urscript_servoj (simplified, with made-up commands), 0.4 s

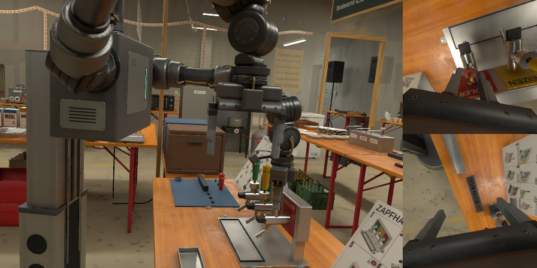R joints 141 47 -135 122 -69 25 -124, 437 -360 1170, 0 0 -100, 99 17 0, 110. L joints 91 -3 -113 67 -69 9 146, 569 28 941, 0 0 -100, 26 97 0, 34. Torso joints 825. Base. Camera 409 -988 1287, -8 99 -15, 99 9 7
right: servoj([2.4594, 0.8141, -2.3633, 2.1242, -1.2011, 0.4416, -2.1566])
right: rq_move(0)
left: servoj([1.5830, -0.0448, -1.9694, 1.1755, -1.2090, 0.1620, 2.5556])
left: rq_move(177)
set_torso([0.825])
set_base([0.000, 0.000, 0.0000])

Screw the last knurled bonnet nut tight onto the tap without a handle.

right: servoj([2.4702, 0.8111, -2.3606, 2.1220, -1.2071, 0.4542, -2.1576])
left: servoj([1.6581, 0.0125, -1.9365, 1.3241, -1.2347, 0.1679, 2.6327])
left: rq_move(140)
set_torso([0.820])
set_base([0.000, 0.000, -0.0004])
